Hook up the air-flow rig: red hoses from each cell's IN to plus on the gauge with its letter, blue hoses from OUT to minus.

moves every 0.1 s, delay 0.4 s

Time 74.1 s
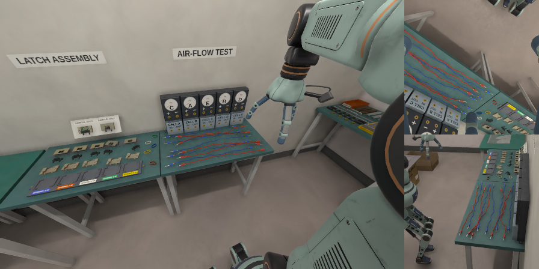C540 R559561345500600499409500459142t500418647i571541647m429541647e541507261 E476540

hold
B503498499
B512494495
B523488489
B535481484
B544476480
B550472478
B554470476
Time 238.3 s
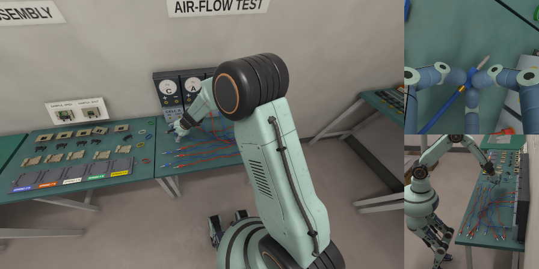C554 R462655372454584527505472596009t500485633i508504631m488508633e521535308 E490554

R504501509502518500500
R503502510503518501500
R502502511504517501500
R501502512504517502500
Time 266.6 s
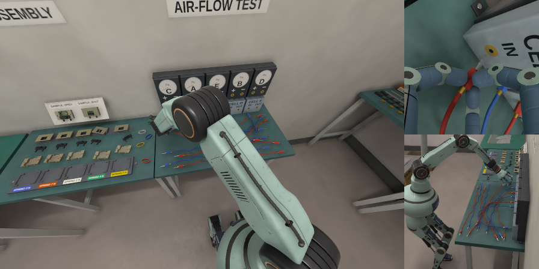C554 R449659394492572569583467544010t500486632i509504632m488509633e499553308 E490554

R499500504505500497500
R499500503510499494500
R499500502513498493500i499501500m507491493
R499500501514498494500
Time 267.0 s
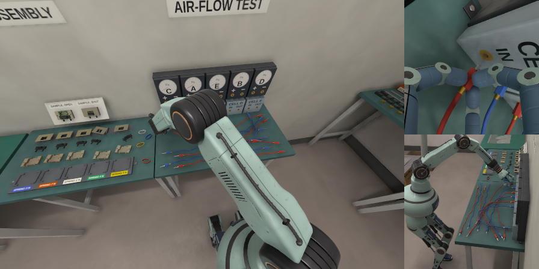C554 R449659397495572569585467540010t500486632i509504632m488509632e498556309 E490554

R499500501514497496500t500504498i496499497m504494496
R499500502514496497500i498499498m503495497
R499500503514496498500
R499501503513495499500i499499499m506493495
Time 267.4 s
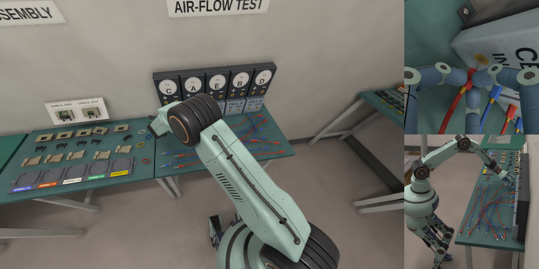C554 R449659399499563578582456537009t500486632i509504632m488509632e495559308 E490554

R499501503t500505497i498499498m507493494
R500500504503499500500t500506497i497498498m508492494
R500499505t500507496i497498497m509492493
R499500507i497498498m510491493
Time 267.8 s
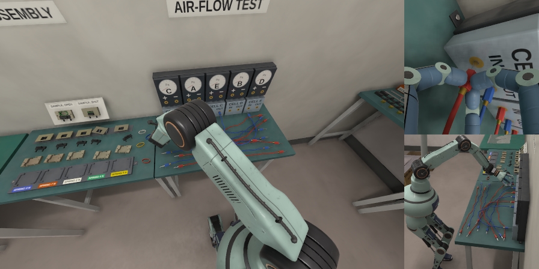C554 R449659399498547588578445531009t500486632i506504630m487509633e493563309 E490554

R499500508m510491492
R499500507
R500500505t500508495
hold
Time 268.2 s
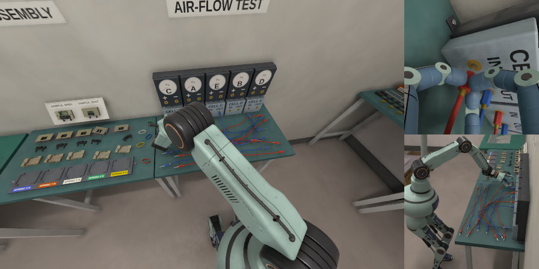C554 R448659400495540592577443529007t500486632i504502628m487509632e492565309 E490554

hold
R500499503
R500500500
hold
